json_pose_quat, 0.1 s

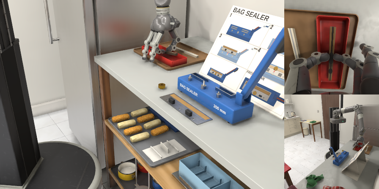R 593 227 34, 8 -9 -99, -78 -63 0, 9, tips 0 -18 157, 30 95 176, 0 15 160, -30 94 176. Base. Camera 666 -1195 547, -11 88 -46, 99 12 -1
{"arm": {"position": [0.593, 0.227, 0.034], "rotation": [0.025, 0.901, -0.429, 0.056], "gripper": 0.009, "thumb": [0.000, -0.018, 0.157], "index": [0.030, 0.095, 0.176], "middle": [0.000, 0.015, 0.160], "ring": [-0.030, 0.094, 0.176]}, "base": [0.000, 0.000, 0.000]}

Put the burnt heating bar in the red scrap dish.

{"arm": {"gripper": 0.014, "thumb": [0.000, -0.021, 0.157], "index": [0.030, 0.096, 0.176], "middle": [0.000, 0.017, 0.159], "ring": [-0.030, 0.096, 0.176]}}
